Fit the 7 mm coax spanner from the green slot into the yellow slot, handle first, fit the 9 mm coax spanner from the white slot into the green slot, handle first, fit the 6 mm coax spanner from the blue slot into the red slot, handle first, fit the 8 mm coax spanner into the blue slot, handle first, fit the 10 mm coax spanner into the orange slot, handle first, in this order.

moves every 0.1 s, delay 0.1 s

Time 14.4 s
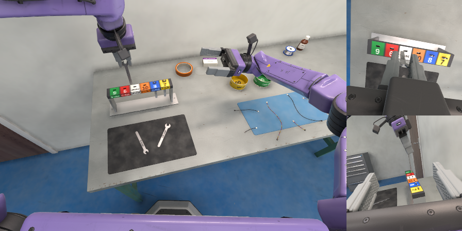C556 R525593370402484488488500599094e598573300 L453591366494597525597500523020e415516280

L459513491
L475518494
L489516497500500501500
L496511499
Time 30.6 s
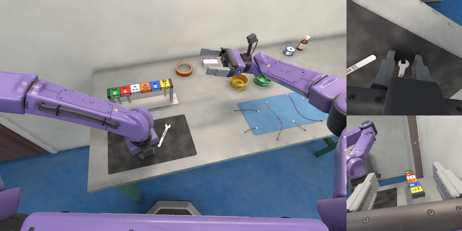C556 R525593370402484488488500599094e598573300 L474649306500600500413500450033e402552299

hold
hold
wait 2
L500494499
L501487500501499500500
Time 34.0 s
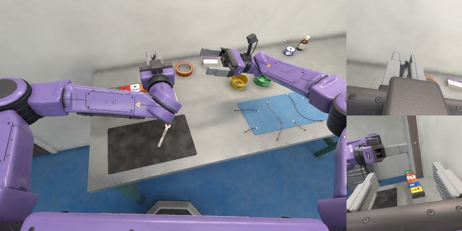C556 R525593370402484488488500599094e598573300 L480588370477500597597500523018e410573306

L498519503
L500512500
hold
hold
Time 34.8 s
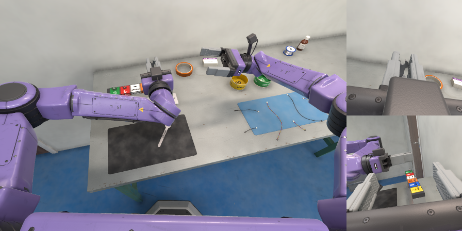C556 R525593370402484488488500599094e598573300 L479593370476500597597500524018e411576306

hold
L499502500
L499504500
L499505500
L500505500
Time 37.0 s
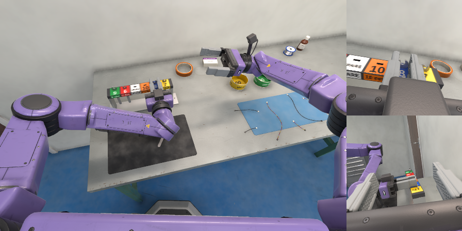C556 R525593370402484488488500599094e598573300 L479617371476500597597500524018e415586306

L500500500500500500518
hold
hold
hold
L500497498
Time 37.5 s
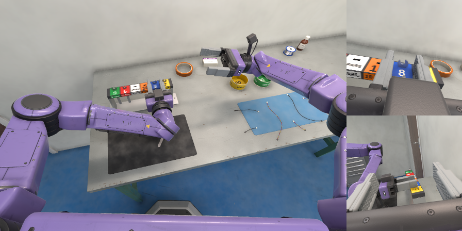C556 R525593370402484488488500599094e598573300 L479617371476500597597500524036e415586306

L501493494
L505486487497501500500
L510477479493503500500
L518482475484506500500
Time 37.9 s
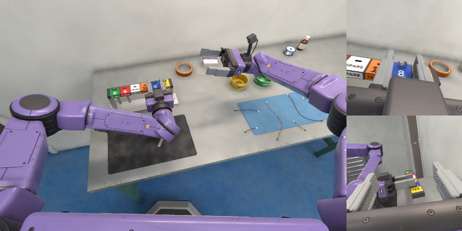C556 R525593370402484488488500599094e598573300 L480614367477502597597500523036e414585306

L527497475472510500500e496486501
L533516474462513501500e499485502
L536525472457515501500e499487502
L534531465455516500500
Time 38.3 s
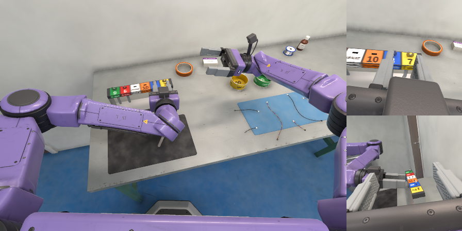C556 R525593370402484488488500599094e598573300 L489616360488536593599506510036e414580307

L530534458454515500500
L523540456453514500500e499499500
L514545461452512501500e499506499
L505546466452511503500e500509499
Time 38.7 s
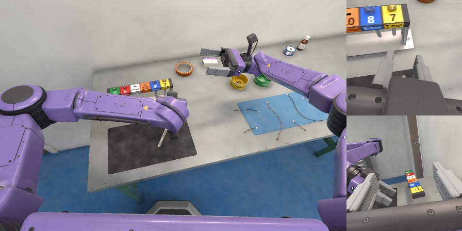C556 R525593370402484488488500599094e598573301 L498627347501576565599507491036e414579307

L497541469452511505500e500509499
L493532472454512505500e503508500
L489523478458512505500e506507501
L489516487467512504500e506507501
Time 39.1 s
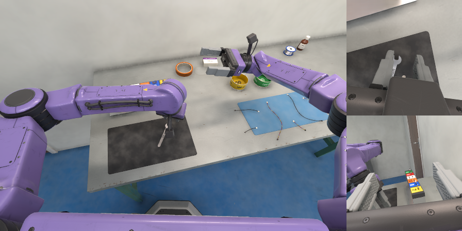C556 R525593370402484488488500599094e598573300 L497639338502598520597503476036e414582307

L490514498478509503500
L494512503488506502500
L497509504495503501500
L498506502
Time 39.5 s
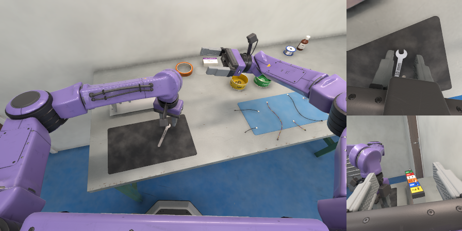C556 R525593370402484488488500599094e598573300 L494643337500600500595500468036e416583307

L499503501
hold
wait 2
L500502500
L499505500
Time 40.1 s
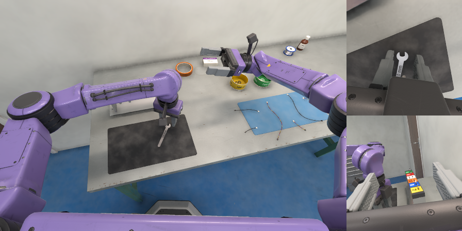C556 R525593370402484488488500599094e598573300 L494644338500600500594500467036e416584307

L498510500
L498514501
L498514501
L499512501
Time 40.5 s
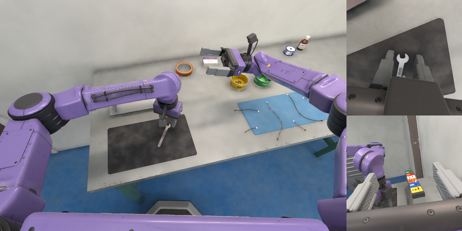C556 R525593370402484488488500599094e598573300 L494647338500600500595500467036e416585307

Le499507498
hold
hold
L500500500500500500464
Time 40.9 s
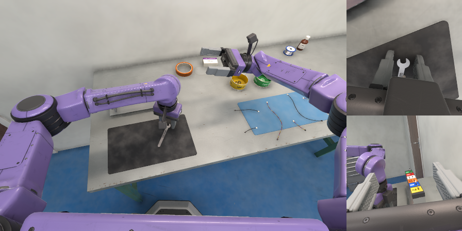C556 R525593370402484488488500599094e598573300 L493649338500600500594500467036e416587306

L500500500
hold
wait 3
L500494499
L499486500501500500500
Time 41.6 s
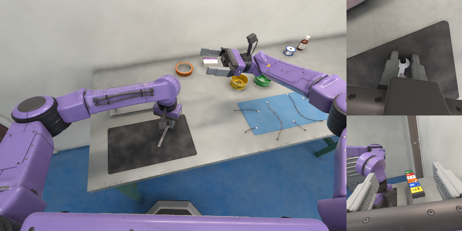C556 R525593370402484488488500599094e598573300 L493649338500600500594500467022e416587306

L497471501504498501500
L494459504509495502500e491476501
L487456515520490503500e486473499
L481459526531486505500e484476497
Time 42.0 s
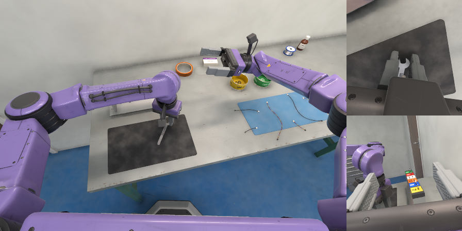C556 R525593370402484488488500599094e598573300 L492640339499600506595503470022e414581306

L476463536539484505500e484478496
Re500500499 L475463539544484504500e486480496
L476458537545485502500e487481496
L477451532546486500500e487483495
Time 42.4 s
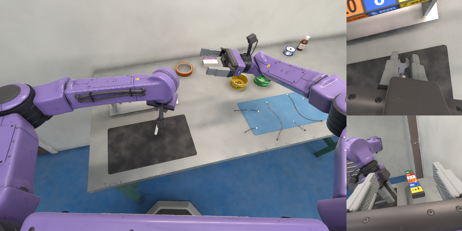C556 R525593370402484488488500599094e598573300 L485628349490589544598516491022e409574305

L478442526547487498500e490485495
L480435520547488497500e489484495
L481429515548490496500e490486495
L482424512548492496500e490488495
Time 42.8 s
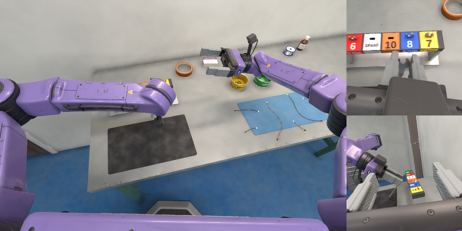C556 R525593370402484488488500599094e598573300 L478610358481557580598514513022e405569303

L481422514548495497500e491489494
L481428517545496499500e492490495
L484461522533498500500e496495497
L488498524520499501500e500503500
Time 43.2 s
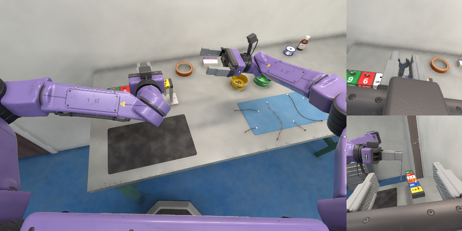C556 R525593370402484488488500599094e598573301 L472587362477512597597502523022e402566302

L493522519e503508502
L497526511e502511502
L499519504e503507502
L499513501e502507501
